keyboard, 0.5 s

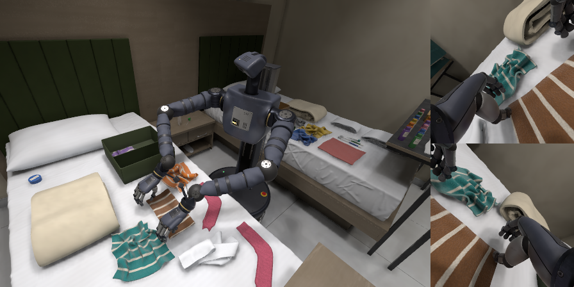R -284 822 671, -19 98 -8, -67 -19 -72, 39, tips 15 20 124, 21 73 125, 4 73 125, -13 74 122, -28 76 109. L -148 823 506, -11 98 -18, 82 19 54, 38, tips 15 -20 124, 21 -73 125, 4 -73 125, -13 -74 122, -27 -76 109. Base. Camera 1437, 4 56 83, 100 -7 0

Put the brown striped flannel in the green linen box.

R> a4 r32 s3 k3 j2 L> a4 r31 s3 k2 j3
